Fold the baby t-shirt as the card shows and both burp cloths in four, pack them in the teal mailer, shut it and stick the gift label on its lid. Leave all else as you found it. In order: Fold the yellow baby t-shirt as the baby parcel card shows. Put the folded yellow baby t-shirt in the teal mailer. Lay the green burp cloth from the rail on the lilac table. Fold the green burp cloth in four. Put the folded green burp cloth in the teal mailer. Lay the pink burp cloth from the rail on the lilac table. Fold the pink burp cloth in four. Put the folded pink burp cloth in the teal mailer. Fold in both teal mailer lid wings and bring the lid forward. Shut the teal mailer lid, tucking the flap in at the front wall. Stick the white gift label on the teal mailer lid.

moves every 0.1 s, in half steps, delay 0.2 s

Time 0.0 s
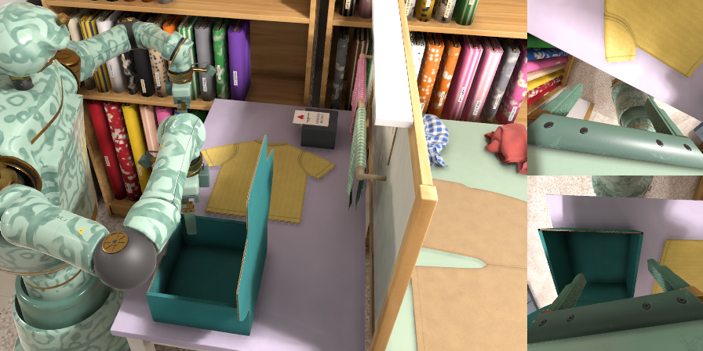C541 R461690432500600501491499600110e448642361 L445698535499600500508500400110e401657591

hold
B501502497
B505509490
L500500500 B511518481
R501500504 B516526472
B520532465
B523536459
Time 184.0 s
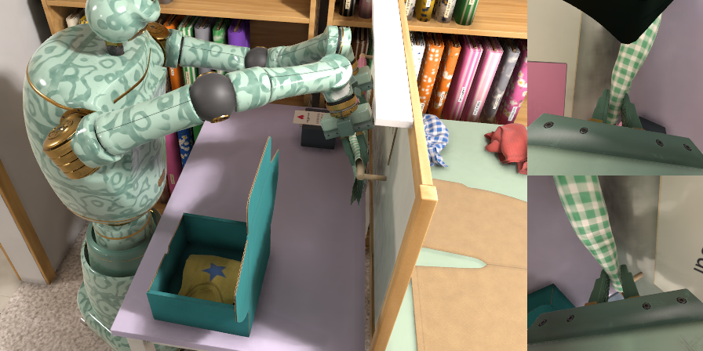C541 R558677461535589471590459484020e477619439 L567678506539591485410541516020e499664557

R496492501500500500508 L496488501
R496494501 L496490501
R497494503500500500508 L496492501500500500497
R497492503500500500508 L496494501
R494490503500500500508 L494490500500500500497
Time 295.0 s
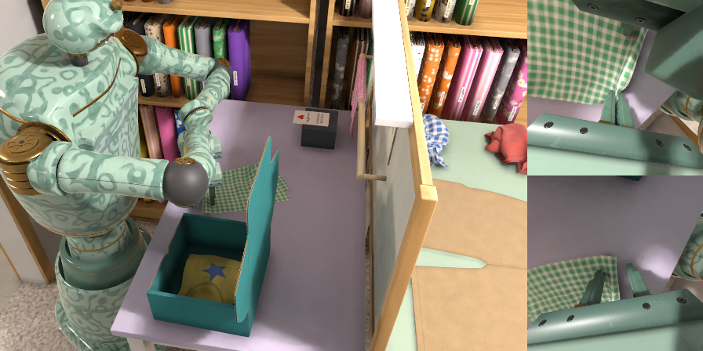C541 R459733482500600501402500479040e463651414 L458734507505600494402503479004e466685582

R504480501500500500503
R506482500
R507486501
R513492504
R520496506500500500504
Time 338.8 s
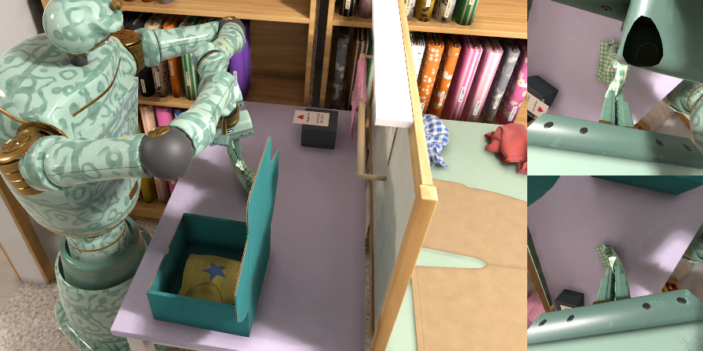C541 R485689482516598510404518480004e458626407 L480688506519598497404518479004e478647578

R510442490501506493500 L513442490501506493500
R509448492501506493500 L513448493501506493500
R507456493501506493500 L510458496501506493500
R504470493 L507470496
R503480497501504496500 L503480497501502496500
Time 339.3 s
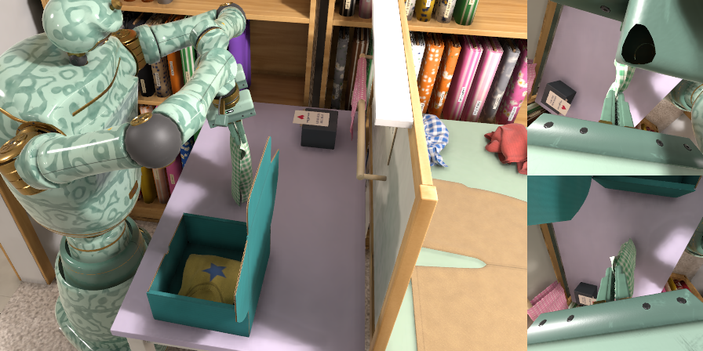C541 R487674480523597510404524485004e454618404 L484673503525597497404524485004e478637575

L501490499501502496500
hold
hold
hold
hold
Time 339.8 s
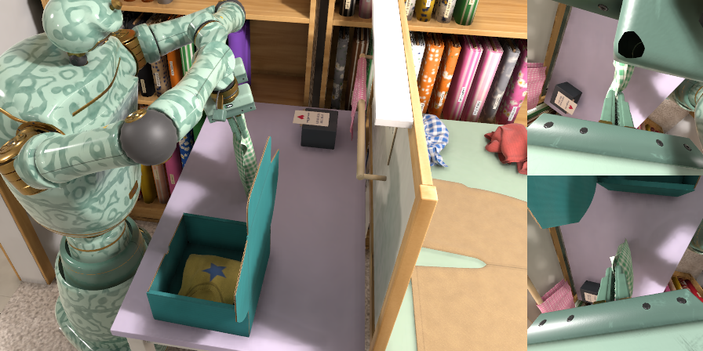C541 R488672479524596511404526487004e453617404 L484671503527596497405527486004e478635574

hold
hold
hold
hold
hold
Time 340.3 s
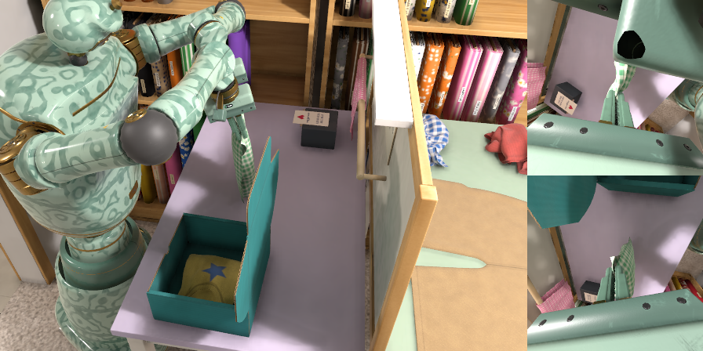C541 R488672479524596511404526487004e453617404 L484671503527596497405527486004e478635574

hold
R499498499
hold
hold
hold
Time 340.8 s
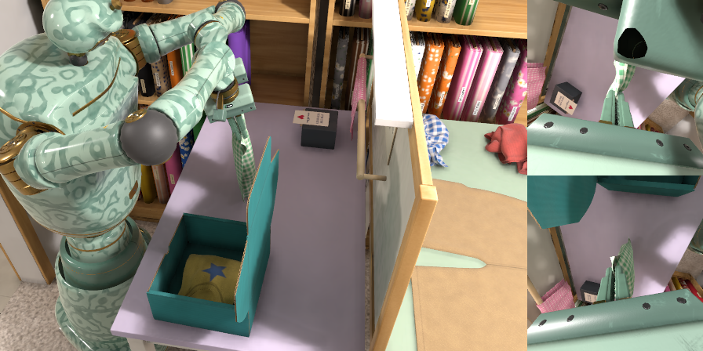C541 R488672479524596511404526487004e453617404 L484671503527596497405527486004e478635574

hold
hold
hold
hold
hold
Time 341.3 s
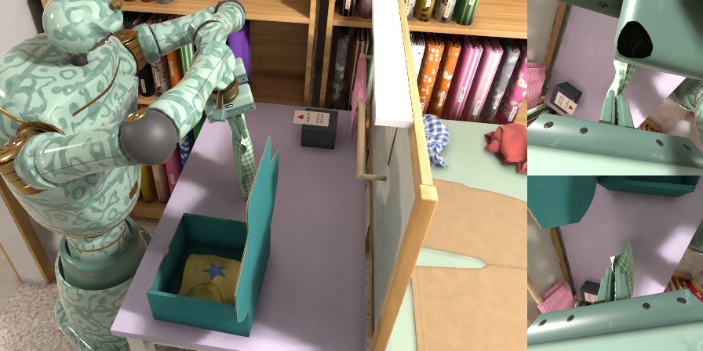C541 R488672479524596511404526487004e453617404 L484671503527596497405527486004e478635574

hold
hold
hold
hold
R494496497499500504500 L496496496500502506500
R490490493499502510500 L493492493499504510500
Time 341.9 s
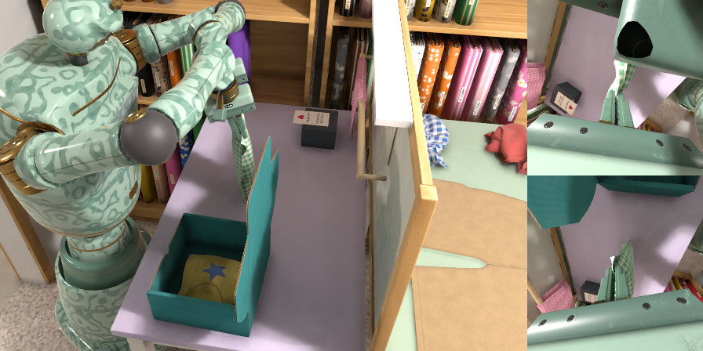C541 R488672479524596511404526487004e453617404 L484671503527596497405527486004e478635574

R486486489500504511500 L490490490499504513500
R484484487500506511500 L487488487499504513500
R483484486499506513500 L486486486499506513500
R483482486497504514500 L486486486499506513500
R482482484499504516500 L486484486497506514500
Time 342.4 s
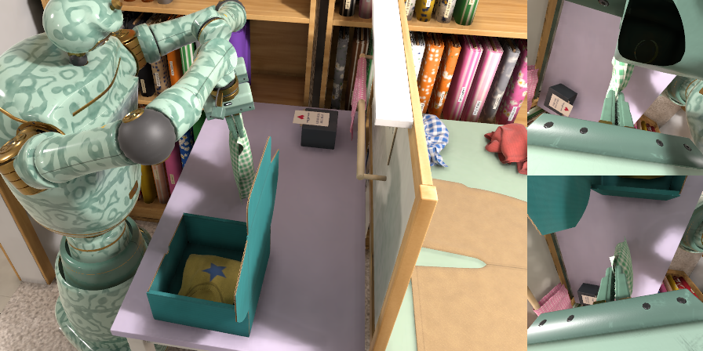C541 R485669477517598509402517490004e452615403 L482669500518598496402517489004e478634572

R482480484499506516500 L486484486499506516500
R480480483499506516500 L487484484499506516500
R479480484500504514500 L487484484499504516500
R482480484500506514500 L486484486499504516500
R482480484497506514500 L486486486500506514500e506500483
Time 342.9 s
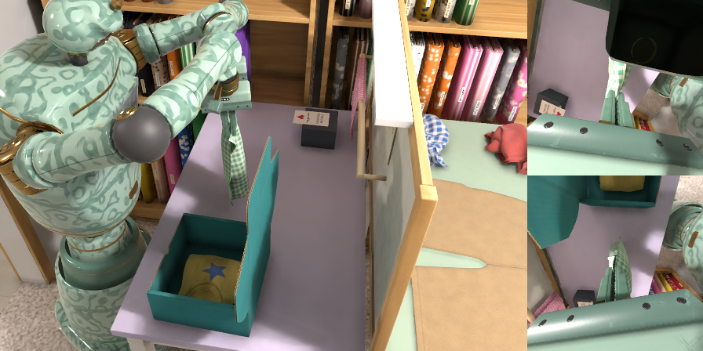C541 R480664473503600508400504494004e451613401 L479665497504600494400504494004e479632569

R483482486497504514500 L487486487499506513500
R483484489499504513500 L487488487499504513500
R486486489500504511500 L489488489499504513500
R486488491500504511500 L492490491500504511500
L493494496
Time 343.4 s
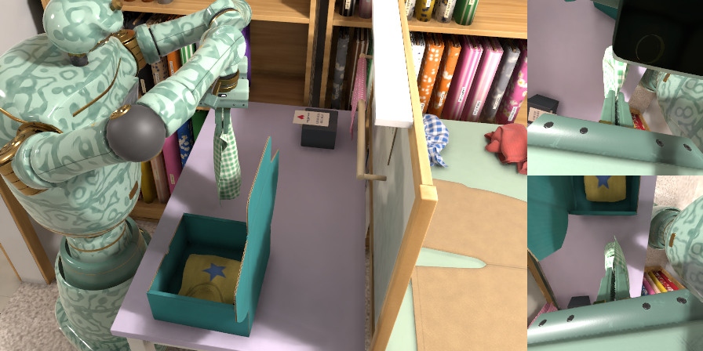C541 R476660469492599507400492498004e449612400 L476662493492599493400492498004e480631565

L497498500500502503500
R497498500
R499498499
hold
hold
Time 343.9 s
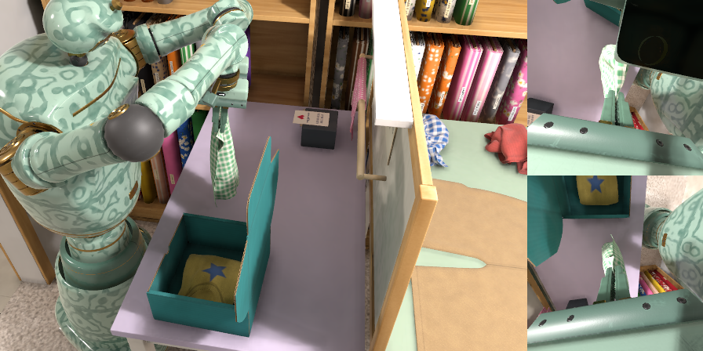C541 R475659468488599507401488499004e449611400 L475661492487599493401487500004e480631564

hold
hold
hold
hold
hold
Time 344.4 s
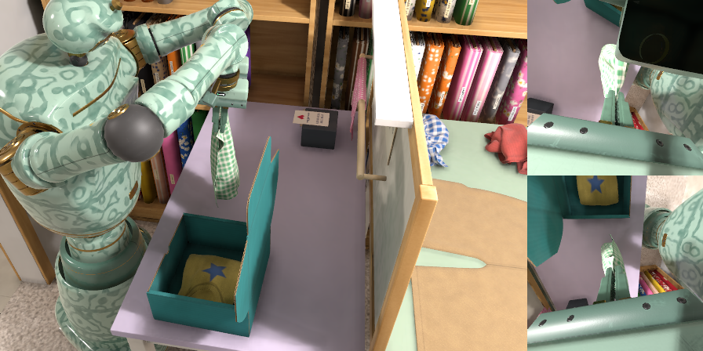C541 R475659468488599507401488499004e449611400 L475661492487599493401487500004e480631564

hold
R500496500499500496500 L499496499500500494500
R501492499500502492500 L500492497500500489500
R500486497500502486500 L500486497500502486500
R500480494500502483500 L501480496500502486500
R501474493499502482500 L503476494500502483500
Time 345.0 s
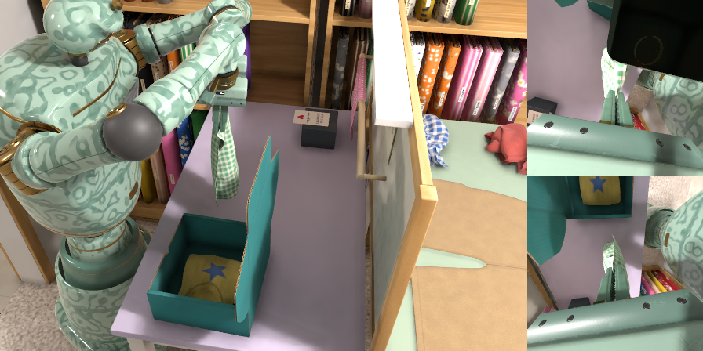C541 R475658468493600507400493500004e448610399 L475659492494600493400494500004e480629564

R501472493499502482500 L501472493500502480500
R501470490500502480500 L503472492500502480500
R500470489500500480500 L501472490500502480500
R500472489500500480500e475476486 L503472489500502480500
R500474489500502483500e477480486 L500474489500502480500
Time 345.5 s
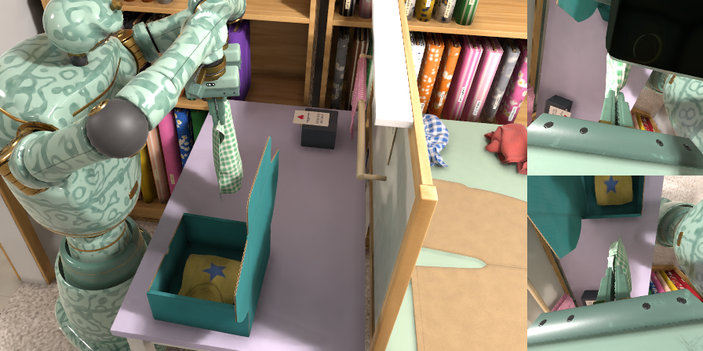C541 R476651466511599506401511502004e443606395 L476653490510599493401510502004e478622562

R499478487500502483500 L501478487499500482500
R500484486500502486500 L500484486500502483500
R499488482499504490500 L500488483500504489500
R494492480499504493500 L497492480500504494500e503498477
R492494475499504496500 L494494475499504496500e503498469
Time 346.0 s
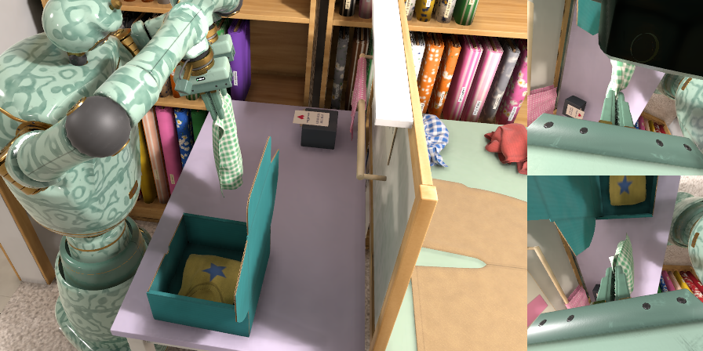C541 R476646462524597506403524504004e438602391 L477648486524597492403525504004e477617558

R490494467500504497500 L493496467500504494500e503496466
R489494460500506497500 L493494462501504496500e503496460
R487494456499506496500 L492494458500504497500e503498460
R487496453499504496500 L490496453500504497500
R487496453500504497500 L492496452499506496500
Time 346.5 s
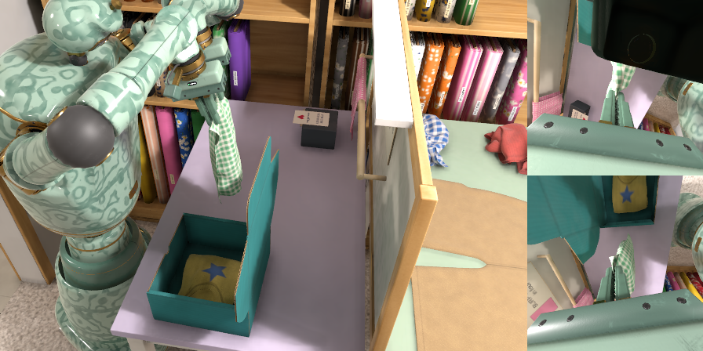C541 R474645453528596504404528508004e433603384 L475647477527596491404528507004e477616549

R486496452500504497500 L490496450
R485496450500504497500 L490496450499504496500
R485496450 L490496450499504496500
R485496450499504499500 L490496450499504496500
R487498453499504496500 L490498453500504497500e494504452
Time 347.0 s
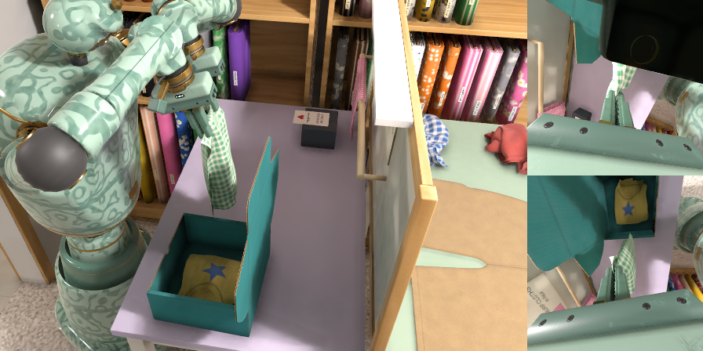C541 R471644441531595504405530511004e424606374 L473646465530595490406531511004e476615537

R487498456499504496500 L490498456500504497500
R486498458499504499500 L490498456
R486500458 L490500456497504497500
R487500456499502499500 L490500456
R487500453500504497500 L490502453499504499500
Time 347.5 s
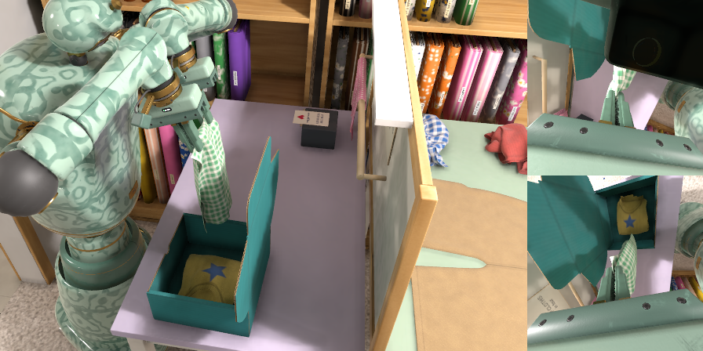C541 R467644429533594502406532514004e416609366 L471646453531594489407533514004e474615525

R486502452 L489502452
R485504453 L489502452500502497500e485510450
R486502455499502499500 L489502455500502497500
R487502456499504499500 L490504456500504497500
R487502459 L489504458499504499500
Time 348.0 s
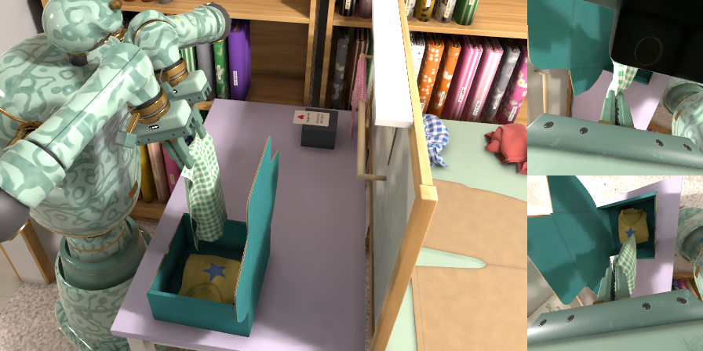C541 R464644416535594501407534516004e406615359 L468646440532594488407534516004e470616513

R487504462500504500500 L489504460
R489504466 L489504466499502499500
R489504472499502499500 L492504472500504497500
R489504477499502499500 L492504477
R490506484499504499500 L493504482499502499500
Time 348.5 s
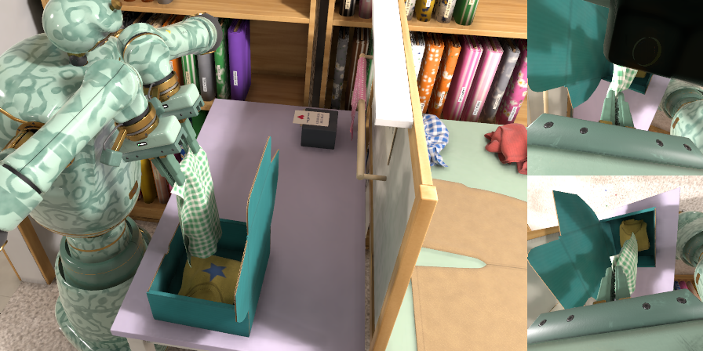C541 R461646407535594500408535518004e399621355 L466648430533593487408535518004e466618504

R490508490 L492508489499502501500e494498492
R490510493500502503500 L492510494e496494496
R489514494500500506500 L490514496500500503500
R487518496501500507500 L489518494500500506500
R487522496503500506500 L489522494501500507500
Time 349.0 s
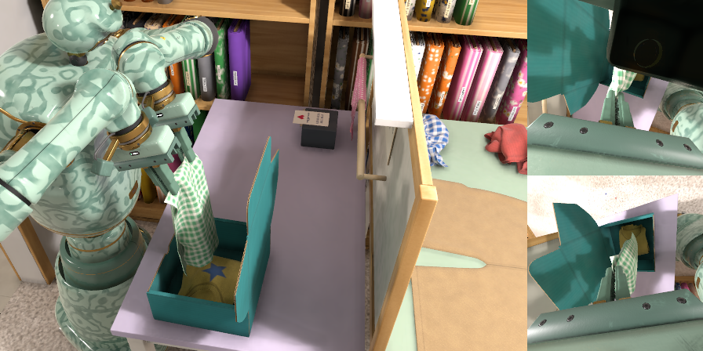C541 R459648404534594499408534519004e396623353 L464650427532594486408534519004e464618502

R487522496501500504500 L489524497
R486524497501500504500 L487524499501500504500
R487526499500500506500 L487524499500500506500
R487526499501500507500 L486526497501502507500
R487526499 L487526499501502507500
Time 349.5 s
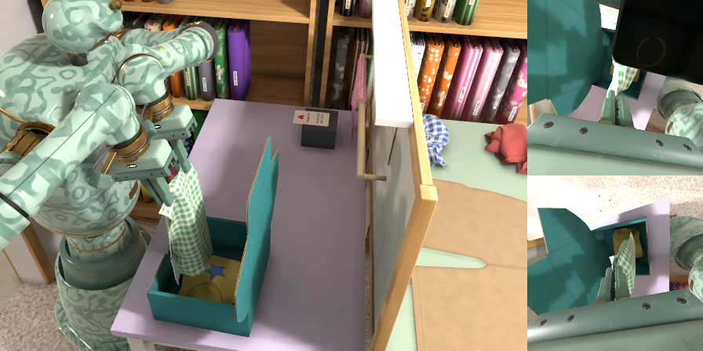C541 R456655403530595500406529520004e394627351 L461656426527595487406530519004e465622501

R487524499501500504500 L487524499501500504500
R490522499500500506500 L489522500501500504500
R492518500500500506500 L492518500501500504500
R493514501501500504500 L493516501501500504500
R494510500 L494512500501500504500
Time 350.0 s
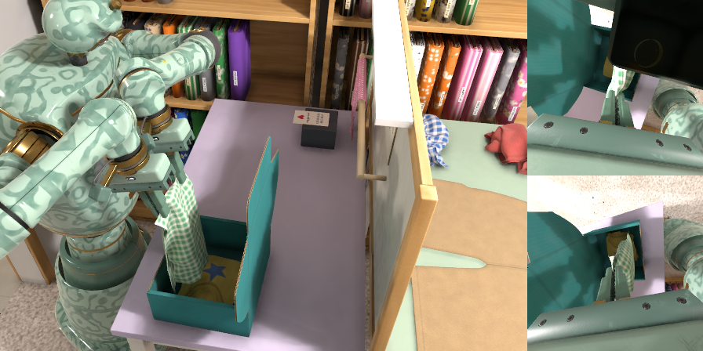C541 R453661402525597501405524520004e393630351 L458663426523597488405525520004e466625500

R496506499500500503500 L494506500
R497502500 L497502500
R499500501
hold
hold
